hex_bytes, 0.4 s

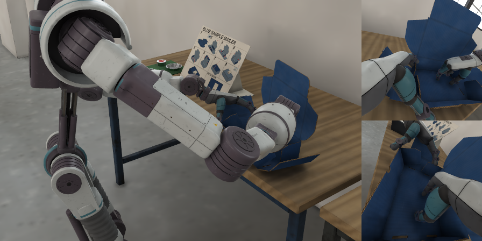R 325 918 1505, 1 100 0, -4 0 100, 36, tips 21 19 153, 21 97 154, 8 54 93. L 222 870 1638, 37 64 -67, -89 4 -45, 119, tips 22 34 140, 32 -149 140, 5 -150 141. Base. Camera 1741, -1 47 88, 100 2 0

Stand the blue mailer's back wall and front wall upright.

800800800800800800A858008008008008008008008008008177B58048008008000008027E981083189F8747ED89586C800800800
